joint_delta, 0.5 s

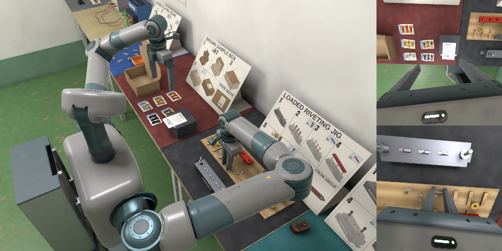R joints 95 13 -98 105 -87 81 -84, 525 31 838, 0 1 -100, 9 100 1, 26. L joints 120 71 -84 118 116 -115 63, 424 411 1091, 0 0 -100, 16 -99 0, 128. Torso joints 595. Base. Camera 28 -600 1804, 33 66 -68, 87 -49 -4

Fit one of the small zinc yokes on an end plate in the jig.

R515501510526511509520497 L500500500500500500500500 B500500500
